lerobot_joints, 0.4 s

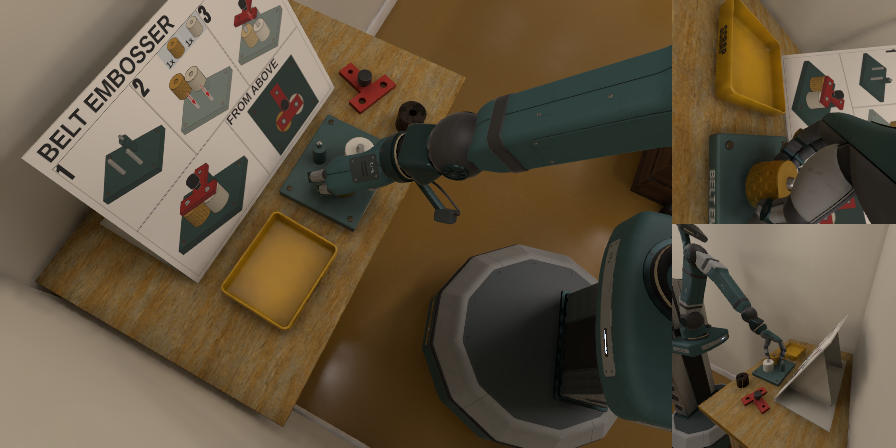R joints 4 17 123 -3 -37, 583 -44 52, 17 -37 -91, 91 41 0, 41, tips 15 18 124, 22 74 125, 5 74 126. Torso joints 477. Camera 541 273 718, 5 -34 -94, -97 -24 3
{"j1.pos": 3.9, "j2.pos": 16.6, "j3.pos": 123.0, "j4.pos": -2.9, "j5.pos": -36.5, "grip.pos": 42, "thumb_x.pos": 15.3, "thumb_y.pos": 18.3, "thumb_z.pos": 124.3, "index_x.pos": 22.0, "index_y.pos": 73.6, "index_z.pos": 125.4, "middle_x.pos": 4.5, "middle_y.pos": 74.2, "middle_z.pos": 125.8, "t1.pos": 477.2}

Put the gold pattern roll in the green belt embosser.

{"j1.pos": 3.9, "j2.pos": 17.5, "j3.pos": 123.4, "j4.pos": -4.2, "j5.pos": -36.6, "grip.pos": 28, "thumb_x.pos": 16.2, "thumb_y.pos": 18.4, "thumb_z.pos": 124.3, "index_x.pos": 21.9, "index_y.pos": 73.6, "index_z.pos": 126.4, "middle_x.pos": 4.5, "middle_y.pos": 73.3, "middle_z.pos": 125.8, "t1.pos": 477.3}
